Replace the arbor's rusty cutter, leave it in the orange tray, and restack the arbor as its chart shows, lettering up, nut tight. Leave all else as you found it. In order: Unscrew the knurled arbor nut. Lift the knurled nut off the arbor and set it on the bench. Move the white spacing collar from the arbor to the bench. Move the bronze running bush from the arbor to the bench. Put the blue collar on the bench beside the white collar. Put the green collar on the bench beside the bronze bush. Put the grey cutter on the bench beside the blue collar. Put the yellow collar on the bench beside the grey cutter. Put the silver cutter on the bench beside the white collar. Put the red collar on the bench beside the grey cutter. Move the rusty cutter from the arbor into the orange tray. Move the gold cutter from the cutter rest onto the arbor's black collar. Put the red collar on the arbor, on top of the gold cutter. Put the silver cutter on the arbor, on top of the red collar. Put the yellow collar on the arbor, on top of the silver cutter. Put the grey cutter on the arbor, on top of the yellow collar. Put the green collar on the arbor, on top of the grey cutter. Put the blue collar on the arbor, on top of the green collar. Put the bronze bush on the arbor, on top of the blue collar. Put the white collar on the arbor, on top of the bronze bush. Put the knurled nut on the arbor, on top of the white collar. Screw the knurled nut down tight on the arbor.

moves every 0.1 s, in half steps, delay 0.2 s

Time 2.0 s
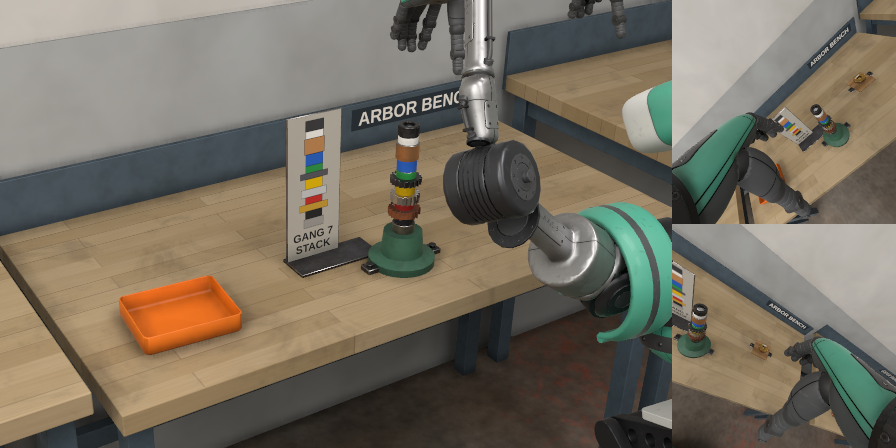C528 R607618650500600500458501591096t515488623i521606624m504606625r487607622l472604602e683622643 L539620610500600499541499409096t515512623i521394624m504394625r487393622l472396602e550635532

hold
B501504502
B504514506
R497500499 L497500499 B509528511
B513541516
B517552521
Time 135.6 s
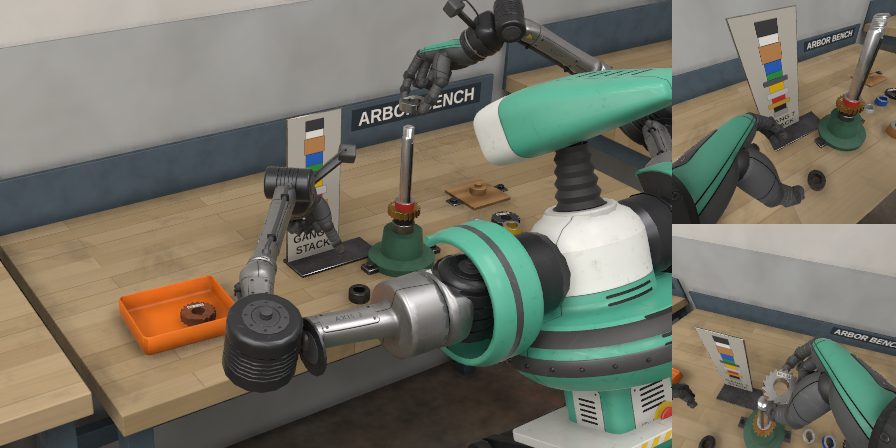C528 R535662666457587476451499587031t515514624i515575625m507545563r490542556l478542551e640665672 L501705625546587518537500407069t515495624i524412625m506411625r490460566l478461560e480680510

hold
hold
hold
R500508500
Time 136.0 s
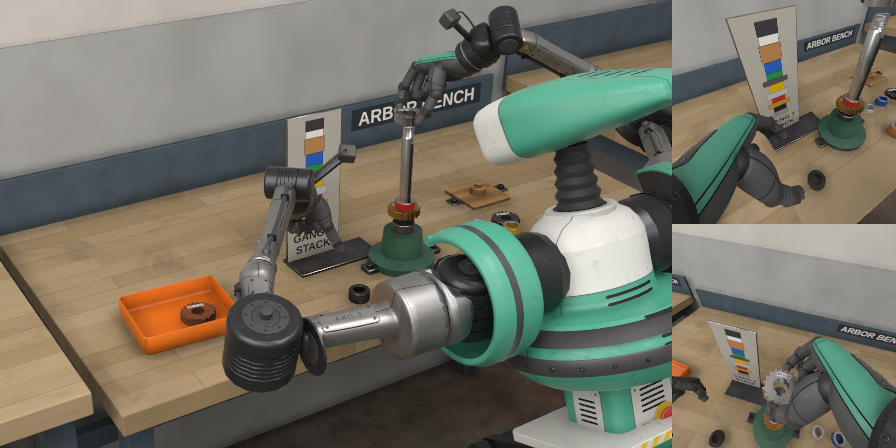C528 R534665663457587475451500587031t515514624i515575625m507545563r490542556l478542551e640666672 L501705625546587518537500407069t515495624i524412625m506411625r490460566l478461560e480680510

R498520501
R500534500
R500540500
R502546499
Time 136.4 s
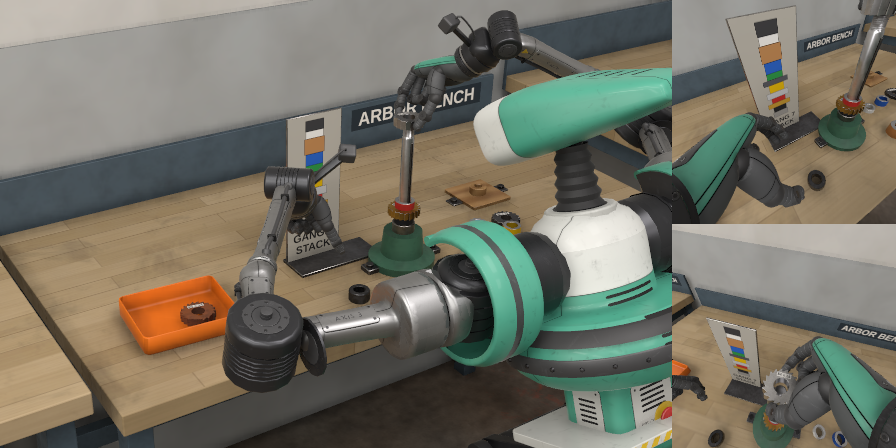C528 R534668663457587475451500587031t515514624i515575625m507545563r490542556l478542551e641668673 L501705625546587519537500407069t515495624i524412625m506411625r490460566l478461560e480680510

R502548499
R502558499e520522503
R500570500
R500580500
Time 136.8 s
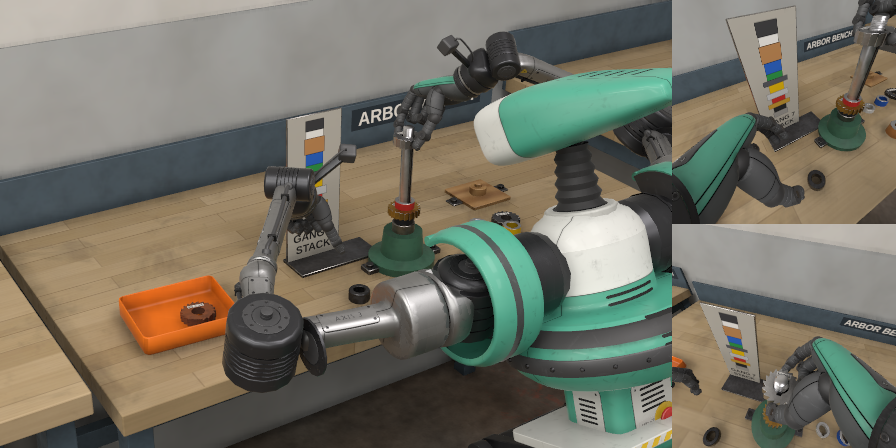C528 R534679663457587475451500587031t515513624i515574625m507545563r490542556l478542551e644672673 L501705625546587519537500407069t515495624i524412625m506411625r490460566l478461560e480680510

R502582499
R502578499
R500570500
R500550500
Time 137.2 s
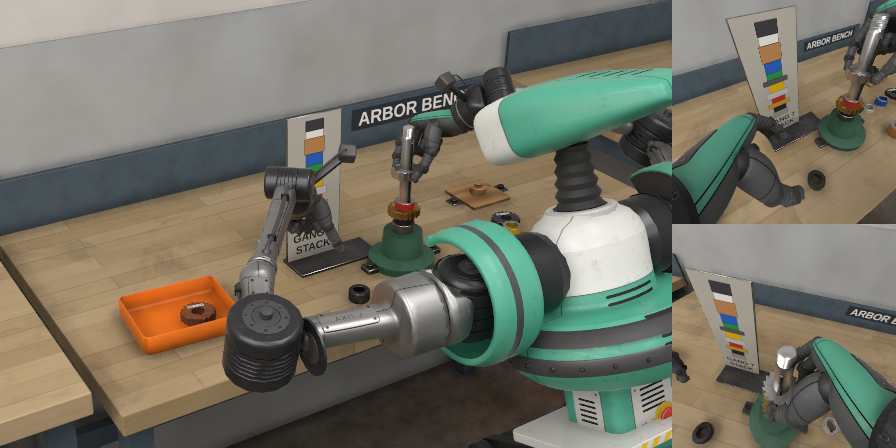C528 R534695663457587475451501587031t515513624i515575625m507545563r490542556l478542551e647679674 L501705625546587518537500407069t515495624i524412625m506411625r490460566l478461560e480680510

R501532497t501519497i502482496
R501516497t501506499i501494499
Rt500499500i500501500
R500500500t500499500i500501500
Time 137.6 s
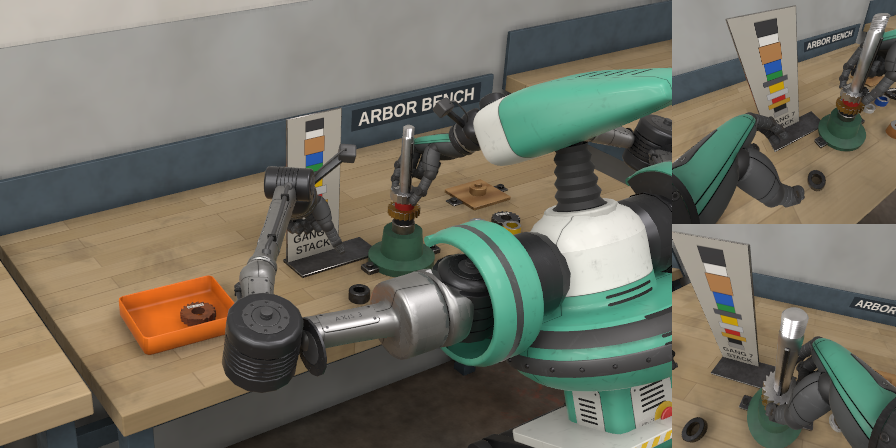C528 R534703663457587475451500587032t515513624i514575625m507545563r490542556l478542551e649683674 L501705625546587519537500407069t515495624i524412625m506411625r490460566l478461560e480680510

Rt500498500i500502500
Rt500498500i500502500
Rt500495500i500507500m500500502r500499502l500499501
Rt500493500i500510500m500499506r500497503
Rt500496500r500498506l501498505
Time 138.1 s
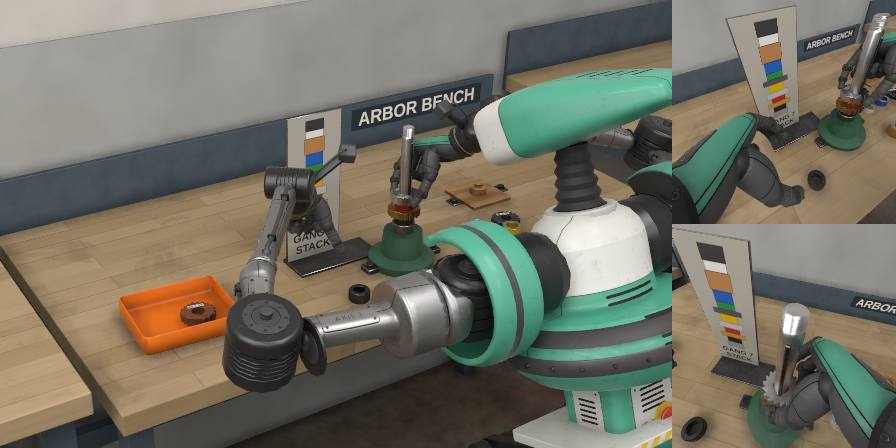C528 R534703663457587475451500587037t515509624i514579625m507544563r490542556l478542551e649683674 L501705625546587519537500407069t515495624i524412625m506411625r490460566l478461560e480680510

Rt500499500m500500506l501499503
Rm500500506l501499506
R508498503r500500502
R516494509r500500502l500499504
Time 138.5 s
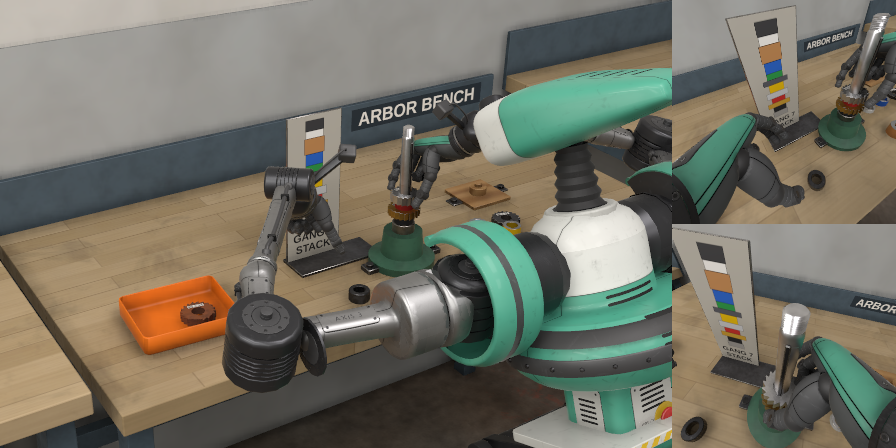C528 R534703663457587475451500587045t515506624i514587625m507544571r490540562l479540555e649683674 L501705625546587519537500407069t515495624i524412625m506411625r490460566l478461560e480680510

R535486518m500500502r500500502l500500502
R557480529500504500500r500500502
R571484536502514499500t500505500i501495500r500500502
R572494534500526500500
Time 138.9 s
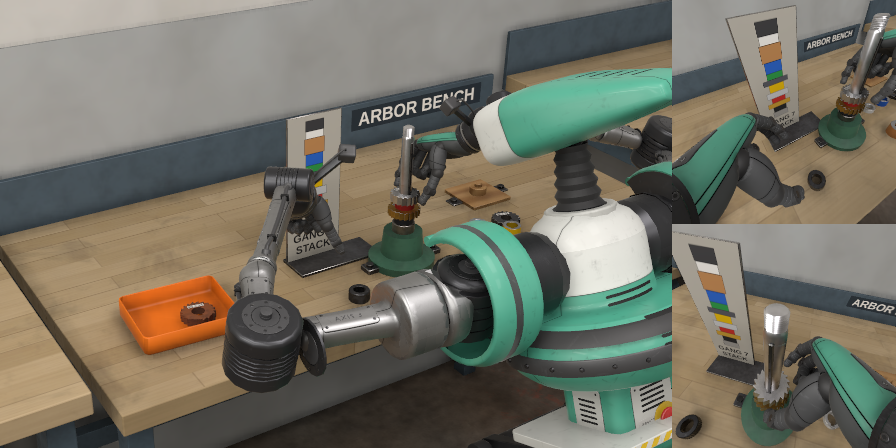C528 R541701666456587476452500587045t515506624i514587625m507543574r490540564l478539559e656682672 L501705625546587519537500407069t515495624i524412625m506411625r490460566l478461560e480680510

R562506527500534500500t500505500i500495500
R552512522500536500500t500504500i500496500e535494486
R543518517500538500500t500500501i500499500e522494491
R538518515500538500500t500506500i500493500m500500499
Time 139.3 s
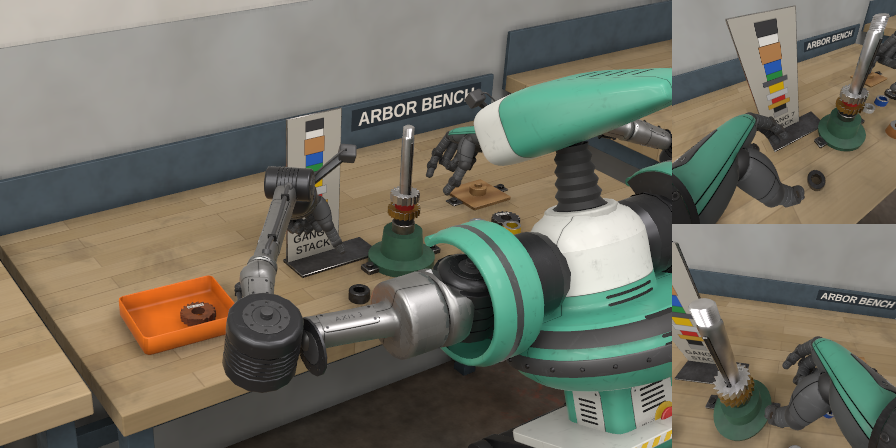C528 R553701673452587485471500596037t515511624i515582625m507543574r490540566l478539559e666682669 L501705625546587519537500407069t515495624i524412625m506411625r490460566l478461560e480680510

R538524513499540498500t500501500i500498500m499500500
R536520514500540500500t500504500i500495500
R535522512500538500500t500500499i500502500
R537520511500538500500t500500499
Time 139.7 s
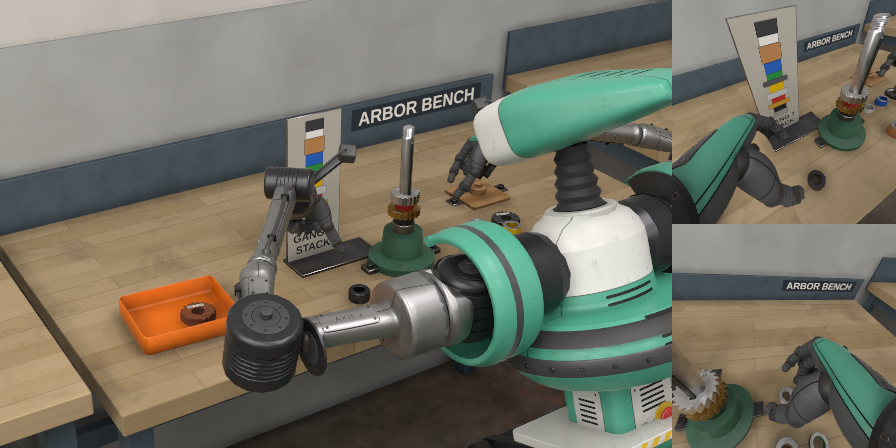C528 R561705676450586499498500600032t515514625i515578625m506543574r490540566l478539559e668682668 L501705625546587518537500407069t515495624i524412625m506411625r490460566l478461560e480680510

R536520514499538498500t500499500
R535522512499538498500
R535522512499540498500
R536522514500540500500
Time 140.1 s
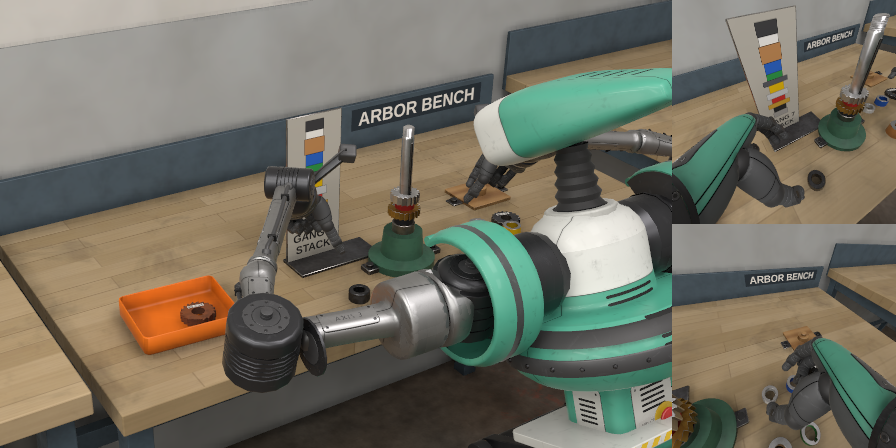C528 R568710679451587512524500597033t515514624i515579625m506543574r490540566l478539559e667683669 L501705625546587519537500407069t515495624i524412625m506411625r490460566l478461560e480680510

R534520514502540499500
R533522513500538500500e489500504
R533522513500538500500e489490504
R536520514500538500500e493484503
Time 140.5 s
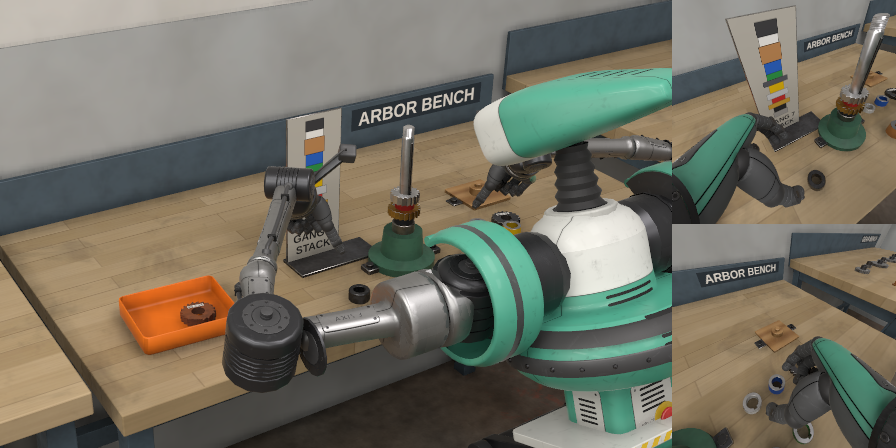C528 R575714682456587525550500587033t515514624i515579625m506543574r490540566l478539559e665685670 L501705625546587519537500407069t515495624i524412625m506411625r490460566l478461560e480680510

R536520514499540498500e487488505
R534520514499540498500e487480505
R535528516499538498500e493474503
R540532518500534500500e504478499
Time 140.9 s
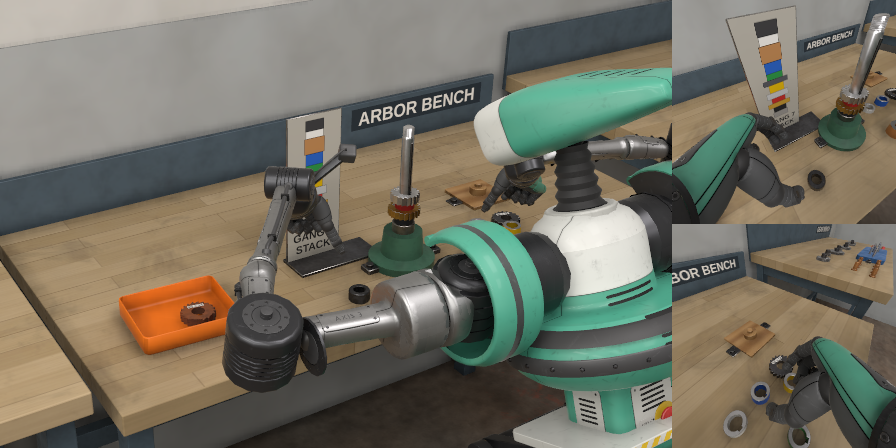C528 R583719686465587535571500570033t515514624i515579625m506543574r490540566l478539559e663682670 L501705625546587519537500407069t515495624i524412625m506411625r490460566l478461560e480680510

R539534517500526500500e509488496
R530532511500514500500e513490495
R516520509e509490494
R508508503500502500500e506494498
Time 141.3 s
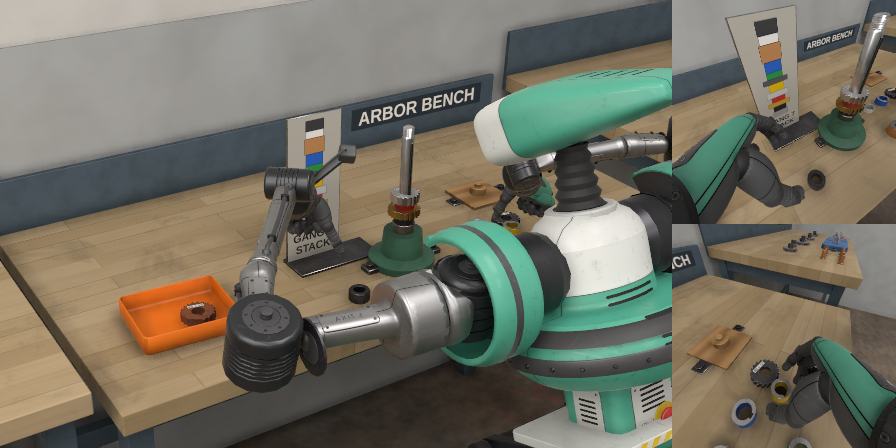C528 R590725690472587541583500556033t515514624i515579625m506543574r490540566l478539559e664678670 L501705625546587518537500407069t515495624i524412625m506411625r490460566l478461560e480680510

hold
hold
R498498501
R500500500
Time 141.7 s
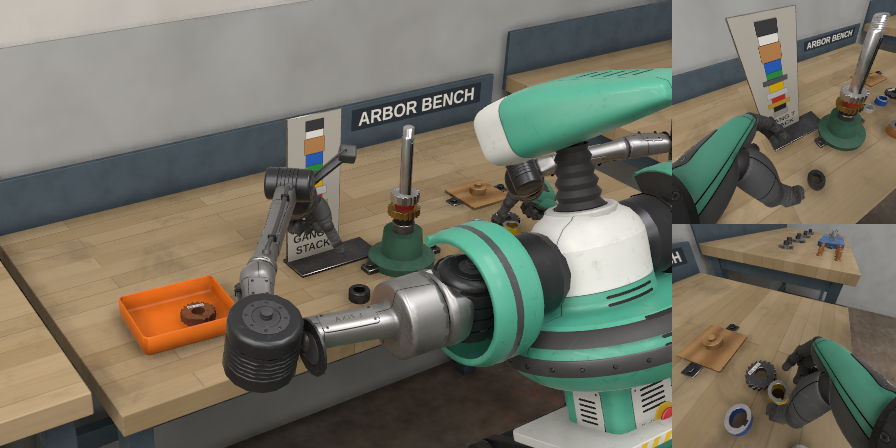C528 R591727690472587542583500555033t515514624i515579625m506543574r490540566l478539559e665677669 L501705625546587518537500407069t515495624i524412625m506411625r490460566l478461560e480680510

R500508500
R501520502t500503500i500497500e500498500
R501530502t500506500i500495500e498500501
R500534500i500495500
